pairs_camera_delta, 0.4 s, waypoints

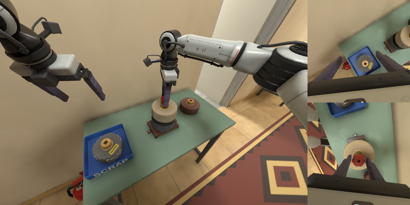R 57 -16 521, 0 76 65, -7 -65 75, 55. L -263 -20 384, -3 47 88, 100 -3 5, 127. Base. Head -7 41. Camera 555, 0 -75 -66

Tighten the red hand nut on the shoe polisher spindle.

R: position x=+0 y=+0 z=+0 rotation rx=+0.1 ry=-40.4 rz=-35.0 | L: position x=+0 y=+0 z=+0 | base forward=+0 left=+0 turn_left=+0.0 | head pan=-0.2 tilt=+0.0
